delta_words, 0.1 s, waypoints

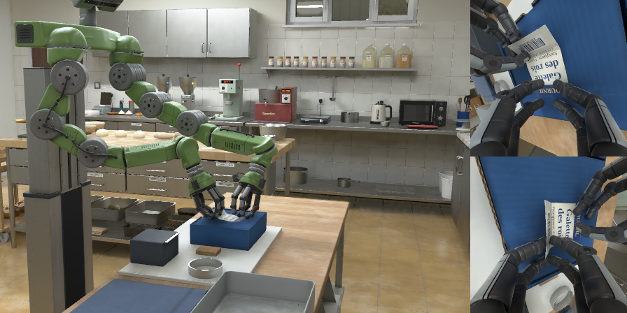R -64 489 1748, 43 89 -16, 83 -46 -31, 0, tips 18 -4 146, 18 9 146, -18 7 146, -18 -4 146. L 28 488 1762, -33 85 -42, 54 53 65, 13, tips 18 14 146, 18 -15 146, -18 -15 147, -18 15 147. Base. Camera 591, 0 16 99, 100 -1 0

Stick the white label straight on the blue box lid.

R down 1 near 4 ccw 3 open 1t500508496i500484492m500486493r500513493 L left 2 down 5 tipaway 1 open 9t501510503i500500500m500500500r500504501 B500501500
